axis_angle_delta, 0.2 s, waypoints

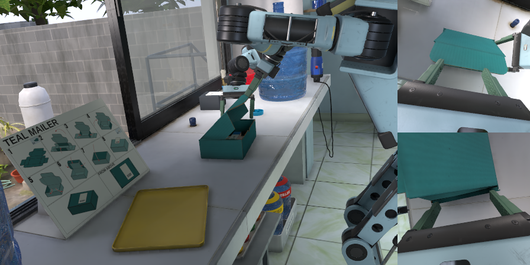R 538 -92 87, -2 43 -90, 100 5 0, 109. L 428 49 225, 57 3 -82, 4 -100 -1, 85. Base. Camera 62 1327 524, 40 -86 -31, -92 -38 -11

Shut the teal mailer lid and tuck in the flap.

right position: 0.2 0.1 -0.4; rotation: 0.08 -0.01 1.00 0.3
left position: 0.0 0.0 -0.8; rotation: 0.16 -0.98 0.15 3.4
base: 0.0 0.0 0.0
